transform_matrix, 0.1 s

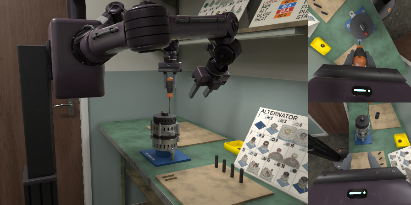R 428 -276 365, 1 71 -71, 100 -1 0, 50. L 514 112 351, 0 0 -100, -72 70 0, 32. Base. Camera -93 -1051 494, 40 90 -17, 91 -41 0
right matrix: 0.005 1.000 0.005 0.428 0.707 -0.008 0.707 -0.276 0.707 0.000 -0.707 0.365; gripper: 0.050
left matrix: -0.696 -0.718 -0.001 0.514 -0.718 0.696 0.002 0.112 -0.001 0.002 -1.000 0.351; gripper: 0.032
base: 0.000 0.000 0.000

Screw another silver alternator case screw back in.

right matrix: 0.005 1.000 0.006 0.427 0.707 -0.008 0.707 -0.276 0.707 0.001 -0.707 0.366
left matrix: -0.448 -0.894 -0.003 0.514 -0.894 0.448 0.003 0.112 -0.002 0.004 -1.000 0.354; gripper: 0.023
